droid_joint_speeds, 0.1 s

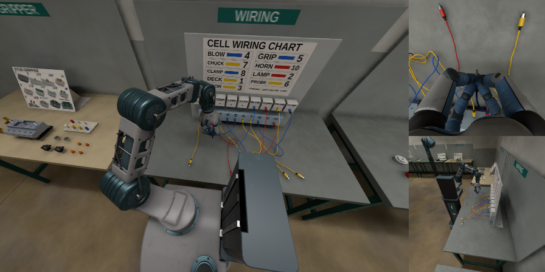R joints 10 105 31 83 23 62 -87, -37 -401 149, -18 5 -98, 64 -75 -15, 6, tips 0 -10 154, 6 0 154, 0 15 156, -15 0 156. Torso joints 591. Base. Head -83 52. Camera -51 89 736, 7 -62 -78, -99 -12 0

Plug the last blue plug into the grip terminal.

[0.15, 0.06, -0.02, -0.23, -0.47, 0.26, 1.65, 1.00, 0.000, 0.000, 0.000, 0.000, 0.000, 0.000, 0.000, 0.000, 0.000, 0.000, 0.000, 0.000, 0.000, 0.000, 0.000, 0.00, 0.00, 0.00]
